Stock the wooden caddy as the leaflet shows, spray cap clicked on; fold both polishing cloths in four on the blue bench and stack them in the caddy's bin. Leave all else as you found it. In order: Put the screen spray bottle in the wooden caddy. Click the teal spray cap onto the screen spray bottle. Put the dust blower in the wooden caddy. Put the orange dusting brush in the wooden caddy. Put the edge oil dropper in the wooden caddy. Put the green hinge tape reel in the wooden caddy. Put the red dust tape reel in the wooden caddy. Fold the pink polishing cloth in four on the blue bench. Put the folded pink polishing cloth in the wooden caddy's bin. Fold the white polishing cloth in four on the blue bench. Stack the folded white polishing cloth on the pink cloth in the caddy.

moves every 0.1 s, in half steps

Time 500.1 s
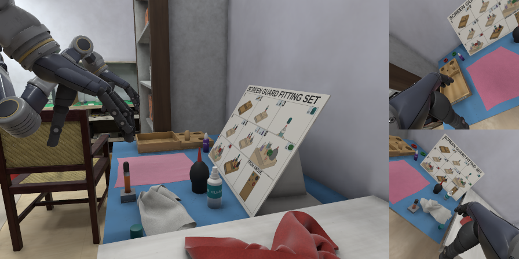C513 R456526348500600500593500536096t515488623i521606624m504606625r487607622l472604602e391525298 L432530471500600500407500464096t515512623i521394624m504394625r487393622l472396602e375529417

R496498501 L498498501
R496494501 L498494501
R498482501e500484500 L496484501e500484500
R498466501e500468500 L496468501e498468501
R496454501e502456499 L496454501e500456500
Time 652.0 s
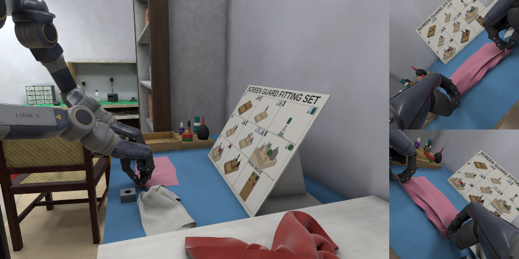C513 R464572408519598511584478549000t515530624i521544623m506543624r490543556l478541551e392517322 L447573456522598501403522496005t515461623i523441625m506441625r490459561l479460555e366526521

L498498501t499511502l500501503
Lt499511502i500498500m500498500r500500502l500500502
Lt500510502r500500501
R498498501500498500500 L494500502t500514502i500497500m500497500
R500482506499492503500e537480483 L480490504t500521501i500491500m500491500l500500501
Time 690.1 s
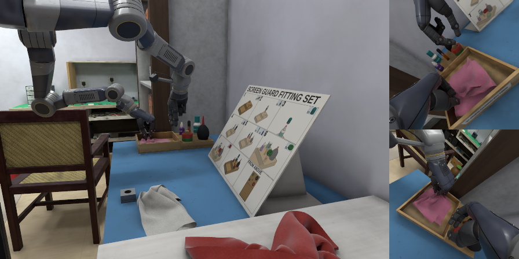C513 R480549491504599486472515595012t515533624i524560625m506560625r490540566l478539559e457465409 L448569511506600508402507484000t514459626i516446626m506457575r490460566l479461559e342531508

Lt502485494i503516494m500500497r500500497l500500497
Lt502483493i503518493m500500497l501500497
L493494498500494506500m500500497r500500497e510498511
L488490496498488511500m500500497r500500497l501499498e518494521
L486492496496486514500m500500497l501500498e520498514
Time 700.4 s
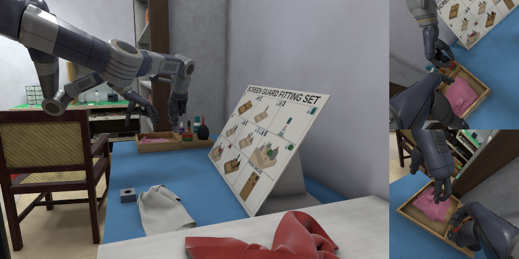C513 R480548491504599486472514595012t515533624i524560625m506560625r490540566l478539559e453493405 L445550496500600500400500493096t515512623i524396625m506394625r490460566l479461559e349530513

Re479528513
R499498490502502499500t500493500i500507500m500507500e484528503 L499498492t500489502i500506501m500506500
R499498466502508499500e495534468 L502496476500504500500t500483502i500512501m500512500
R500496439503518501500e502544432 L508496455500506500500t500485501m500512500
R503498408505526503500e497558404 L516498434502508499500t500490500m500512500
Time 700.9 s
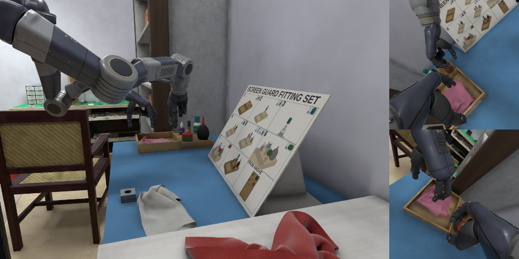C513 R480548481502599488481512597025t515527624i524567625m506567625r490540566l478539559e451503399 L446550490500600500400500496074t515496625i523408626m506405625r490460566l479461559e352531512

R505500389507532502500 L519498418501512497500t500491500i500506499m501512500
R502500381506534500500 L520498409499512498500t500487500i500509500m501512500
R500500382504534501500 L519500407500512500500t500488500i500510500m500512500
R500502382504534501500 L519502407499512498500t500491500i500510500m500512500
R500504382504534501500 L520502409499512498500t500491500i500510500m500512500e563498492
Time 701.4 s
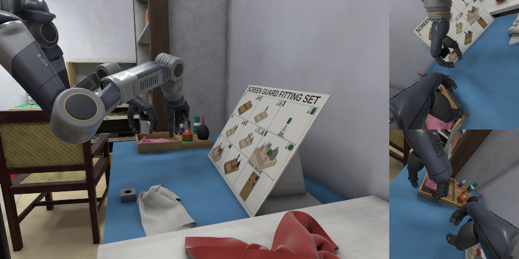C513 R481549449499600494514506599025t515527624i524567625m506567625r490540566l478539559e440521369 L452550465501600500400501507043t515481625i523421626m506424626r490460566l479461559e366534507

R501504384504534501500 L519502407499514498500t500492500i500512500m500507500e571492497
R503506383504534501500 L521502406499514498500t500497500i500506500m500506500e573488492
R502506381504536499500 L521502406499514498500t500497500i500507500e575486485
R500506382504534499500 L519502407499514498500t500496499i500503499m500503499e574482481
R501508384506534498500 L519504407499512498500t500499500m500501500e572480476
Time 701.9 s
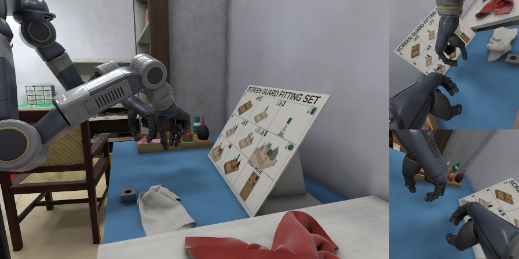C513 R482550417500600501546499589025t515527624i524567625m506567625r490540566l478539559e416533357 L458551439501600501402501520026t515473624i523432625m506433625r490460566l479461559e387530504

R501508384503534497500 L520506409499512498500t500499500i500501500e570478470
R501508384503534497500 L520506409497514499500t500501500e566478465
R503510383503534497500 L520506409497514499500e562478458
R501512384503534497500 L520508409499512498500e556476454
R501512384503534497500 L520510409499512496500e550474449
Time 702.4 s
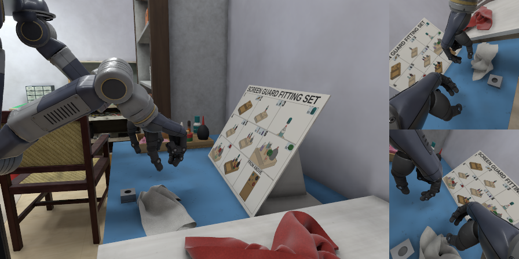C513 R483552387504600505571494570025t515527624i524567625m506567625r490540566l478539559e397538362 L464553416502600500405501531027t515474624i523432626m506432626r490460566l479461559e406523493

R502514386503534497500 L519512411499514496500e545474447
R500520388503534495500 L519516413497514499500e538476445
R500524392501534496500 L517522420497512499500e530478446
R500528405501530496500 L514526434499510498500
R499532435501524496500 L509528459499508498500
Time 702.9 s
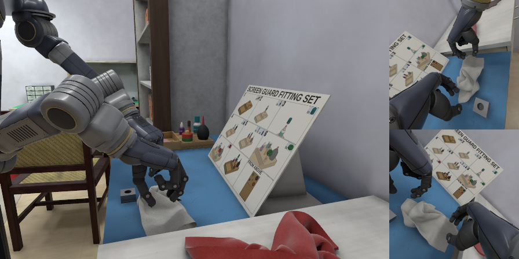C513 R484559355510599506590488542025t515527624i524567625m506567625r490540566l478539559e391540366 L470559391503600500409502542027t515474624i523432626m506432626r490460566l479461559e416517478

R498530463501516497500 L504524482
R497514486 L501514496497502499500
R497502499
hold
hold
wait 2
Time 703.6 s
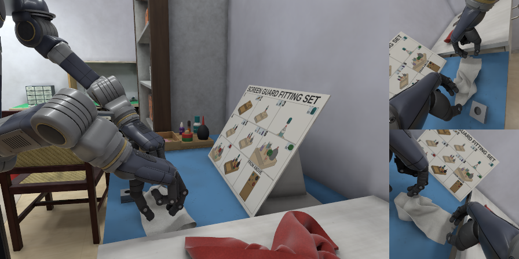C513 R484563352511599506592487538025t515527624i524567625m506567625r490540566l478539559e390540368 L470562390503600498410503543027t515474624i523432626m506432626r490460566l479461559e416517476

R499498504 L497498505
R500496506
L497500503
hold
hold
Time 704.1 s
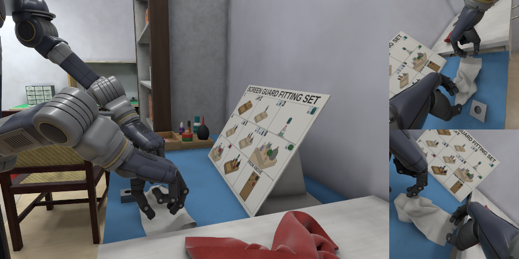C513 R484562353511599506592488538025t515527624i524567625m506567625r490540566l478539559e390540368 L470562390503600499410503543027t515474624i523432626m506432626r490460566l479461559e415517476

hold
hold
R502496506499498496500
R508492510497494492500
R514488516498490488500
R520484523499486484500e500498487
